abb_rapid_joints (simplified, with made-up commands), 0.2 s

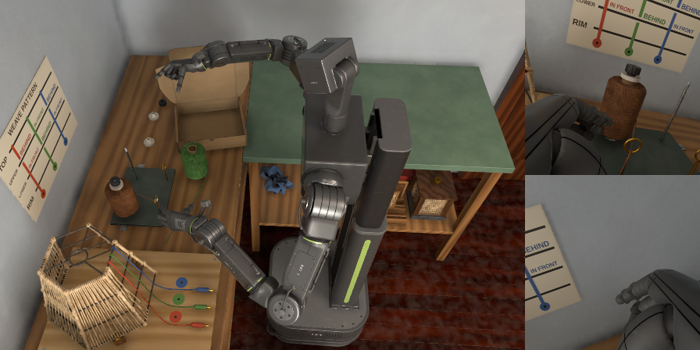R joints 47 72 -36 112 56 -41 94, 592 -290 315, 50 70 -52, 84 -54 8, 61, tips 13 -11 103, 13 89 104, 6 37 63, -9 33 56, -18 33 50. L joints 12 38 -24 121 35 -42 73, 516 99 142, 24 -82 -52, -97 -23 -9, 81, tips 13 10 103, 18 -89 104, 3 -90 105, -11 -90 102, -24 -88 86. Torso joints 711. Base. Camera 182 884 1358, 4 -61 -79, -100 -7 0
T_ROB_R: MoveAbsJ [47.3,71.8,-36.5,112.0,55.7,-41.4,94.4], v10, fine, tool0;
T_ROB_R: g_MoveTo 60.9;
T_ROB_R: Set_thumb [12.7,-10.6,103.2];
T_ROB_R: Set_index [13.1,88.9,103.9];
T_ROB_R: Set_middle [5.5,36.8,62.8];
T_ROB_R: Set_ring [-8.6,33.3,56.0];
T_ROB_R: Set_little [-17.6,33.2,50.1];
T_ROB_L: MoveAbsJ [12.2,38.1,-24.1,120.9,35.4,-42.0,73.3], v10, fine, tool0;
T_ROB_L: g_MoveTo 80.6;
T_ROB_L: Set_thumb [12.7,10.4,103.3];
T_ROB_L: Set_index [17.7,-89.0,104.3];
T_ROB_L: Set_middle [3.4,-89.6,105.2];
T_ROB_L: Set_ring [-10.6,-90.1,102.1];
T_ROB_L: Set_little [-23.6,-87.9,85.7];
Set_torso [710.9];
Set_base [0.0,0.0,0.0];

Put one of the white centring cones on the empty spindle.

T_ROB_R: MoveAbsJ [47.3,71.1,-36.9,111.7,55.0,-41.8,94.1], v30, fine, tool0;
T_ROB_R: g_MoveTo 56.1;
T_ROB_R: Set_thumb [12.7,-5.6,104.2];
T_ROB_R: Set_index [13.1,84.9,104.9];
T_ROB_R: Set_middle [5.6,36.8,62.7];
T_ROB_R: Set_ring [-8.7,33.3,56.1];
T_ROB_R: Set_little [-18.1,33.3,50.9];
T_ROB_L: Set_thumb [12.6,10.3,103.3];
T_ROB_L: Set_index [17.8,-89.0,104.3];
T_ROB_L: Set_middle [3.4,-89.5,105.3];
